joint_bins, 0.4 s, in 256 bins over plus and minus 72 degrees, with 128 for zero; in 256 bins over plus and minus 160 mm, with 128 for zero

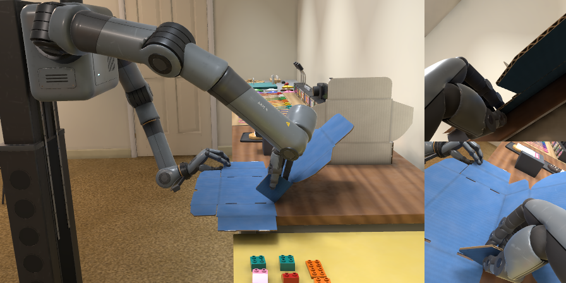R joints 78 35 -125 48 -1 58 82, 591 -106 847, -23 2 -97, 6 100 1, 7, tips 17 33 124, 24 56 124, 6 56 124, -14 59 121. L joints 9 43 -75 64 -97 -90 159, 451 243 785, 96 4 -27, -27 0 -96, 0, tips 17 -37 123, 24 -52 125, 6 -53 125, -13 -52 121. Torso joints 708. Base. Camera 511 -1220 1247, -7 97 -25, 100 6 -4

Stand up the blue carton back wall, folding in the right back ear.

128 128 128 128 128 128 128 0 129 134 126 128 126 127 128 128 128 128 128 128 128 128 128 128 128 128 128 0 128 128 128 128 128 128 128 128 128 128 128 128 128 128 128 128
